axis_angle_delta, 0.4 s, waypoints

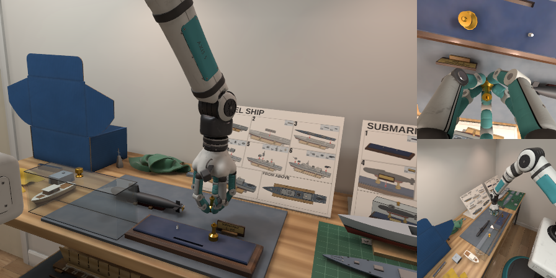R 591 -162 63, 0 0 -100, 63 78 0, 16, tips 0 -16 146, 16 -5 146, 10 13 146, -10 13 146, -15 -5 146. Camera -43 -455 421, 87 43 -26, 45 -89 5

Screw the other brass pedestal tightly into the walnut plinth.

position: -3.6 1.7 1.2; rotation: 0.00 0.01 1.00 40.3; gripper: 0.2; thumb: 0.0 0.7 -0.4; index: -1.2 0.5 -0.7; middle: -0.8 -0.9 -0.6; ring: 0.7 -0.8 -0.6; little: 1.2 0.3 -0.7
